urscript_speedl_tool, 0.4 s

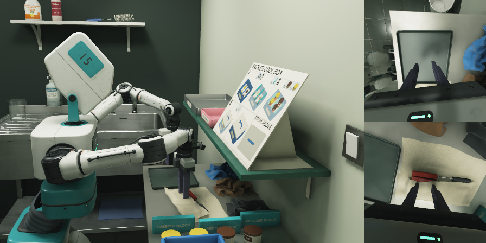R 16 643 1350, 0 100 0, 35 0 -94, 42. L -38 587 1572, 0 100 0, 95 0 32, 44. Base. Camera 673, 0 24 97, 100 -1 0

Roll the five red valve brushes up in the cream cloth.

speedl(in_tool([-0.001, 0.002, 0.001, 0.00, 0.00, 0.00]), a=5) # right
rq_move(183) # right
speedl(in_tool([0.000, 0.000, 0.000, 0.00, 0.00, 0.00]), a=5) # left
rq_move(168) # left
set_base([0.000, 0.000, 0.000])
